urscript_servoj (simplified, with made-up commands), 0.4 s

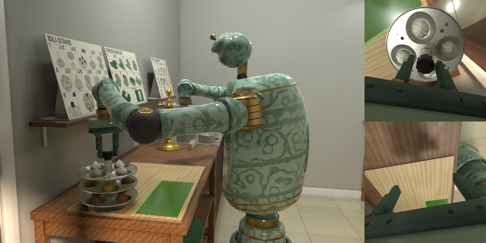R joints 100 81 -79 125 -113 112 95, 384 -331 194, 0 17 -99, -100 -7 -1, 110. L joints 92 43 -69 95 136 -135 -119, 529 240 195, 0 0 -100, 65 76 0, 45. Torso joints 270. Base. Camera 73 1203 448, 20 -97 -14, -98 -20 1
right: servoj([1.7513, 1.4181, -1.3864, 2.1893, -1.9769, 1.9503, 1.6495])
right: rq_move(1)
left: servoj([1.6138, 0.7540, -1.1982, 1.6664, 2.3753, -2.3589, -2.0843])
left: rq_move(151)
set_torso([0.270])
set_base([0.000, 0.000, 0.0000])

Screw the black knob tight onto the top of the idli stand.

right: servoj([1.7504, 1.4178, -1.3870, 2.1888, -1.9770, 1.9492, 1.6497])
left: servoj([1.7508, 0.7847, -1.3953, 1.6683, 2.3485, -2.1712, -1.2877])
